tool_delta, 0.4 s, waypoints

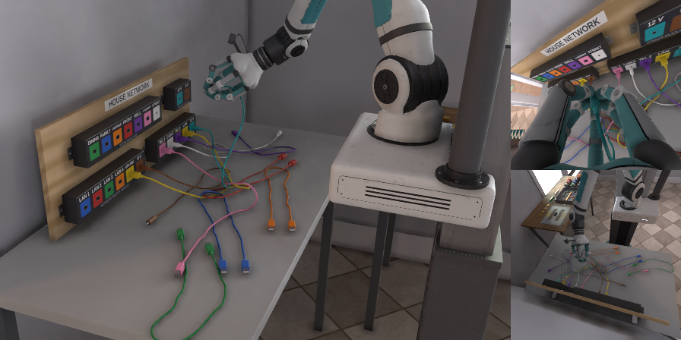R -105 451 1489, -82 57 -1, 57 83 0, 6, tips 0 -17 145, 11 -2 145, 5 7 144, -6 6 143, -11 -2 145. Base. Camera 707, 1 41 91, 100 -3 0

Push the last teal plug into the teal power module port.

R619523492509531518505t500519488i469507475m484477477r517478478l531509474 B500500500
